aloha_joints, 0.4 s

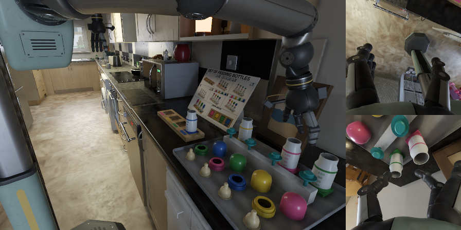R joints 83 64 -92 56 -68 -11 43, 582 -676 1083, 19 -26 -95, 80 61 -1, 51, tips 0 -35 145, 23 102 129, 0 34 147, -23 102 129. L joints 157 62 -133 136 -84 32 -116, 364 318 1300, 0 1 -100, 0 -100 -1, 126, tips 0 76 145, 23 -74 147, 0 -74 147, -23 -74 147. Torso joints 929. Base. Camera -18 -794 1331, 59 72 -37, 77 -63 0
[2.744, 1.076, -2.328, 2.365, -1.474, 0.560, -2.028, 1.00, 0.000, 0.076, 0.145, 0.023, -0.074, 0.147, 0.000, -0.074, 0.147, -0.023, -0.074, 0.147, 1.447, 1.121, -1.601, 0.969, -1.188, -0.200, 0.749, 0.41, 0.000, -0.035, 0.145, 0.023, 0.102, 0.129, 0.000, 0.034, 0.147, -0.023, 0.102, 0.129, 0.929, 0.000, 0.000, 0.000]

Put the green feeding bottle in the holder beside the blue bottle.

[2.745, 1.077, -2.328, 2.366, -1.475, 0.561, -2.029, 1.00, 0.000, 0.076, 0.145, 0.023, -0.074, 0.147, 0.000, -0.074, 0.147, -0.023, -0.074, 0.147, 1.415, 0.988, -1.631, 0.562, -1.099, -0.073, 0.555, 0.41, 0.000, -0.036, 0.145, 0.023, 0.102, 0.129, 0.000, 0.034, 0.147, -0.023, 0.102, 0.129, 0.929, 0.000, 0.000, 0.000]
